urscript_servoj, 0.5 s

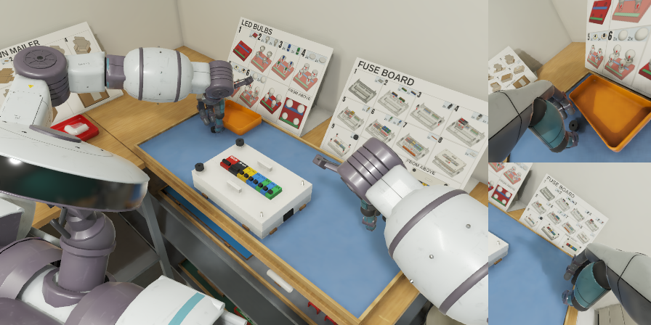R joints 148 82 -96 138 68 -87 73, 583 -351 161, 0 0 -100, 95 -32 0, 22, tips 21 37 153, 34 79 154, 9 79 155. L joints 141 35 -114 89 68 -90 114, 882 245 49, 0 0 -100, -50 -86 0, 38, tips 21 -29 153, 34 -88 155, 9 -88 154. Torso joints 275. Camera -44 -398 824, 66 38 -65, 46 -89 -6
servoj([2.5762, 1.4298, -1.6785, 2.4041, 1.1809, -1.5240, 1.2815]) # right
rq_move(208) # right
set_thumb([0.021, 0.037, 0.153]) # right
set_index([0.034, 0.079, 0.154]) # right
set_middle([0.009, 0.079, 0.155]) # right
servoj([2.4674, 0.6084, -1.9895, 1.5464, 1.1946, -1.5661, 1.9846]) # left
rq_move(173) # left
set_thumb([0.021, -0.029, 0.153]) # left
set_index([0.034, -0.088, 0.155]) # left
set_middle([0.009, -0.088, 0.154]) # left
set_torso([0.275])

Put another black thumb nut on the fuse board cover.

servoj([2.5756, 1.4282, -1.6790, 2.4027, 1.1806, -1.5237, 1.2817]) # right
rq_move(206) # right
set_thumb([0.021, 0.036, 0.153]) # right
set_index([0.033, 0.079, 0.155]) # right
servoj([2.4400, 0.6063, -1.9903, 1.5415, 1.1755, -1.5526, 1.9964]) # left
rq_move(225) # left
set_thumb([0.021, -0.041, 0.153]) # left
set_index([0.034, -0.074, 0.155]) # left
set_middle([0.009, -0.074, 0.154]) # left
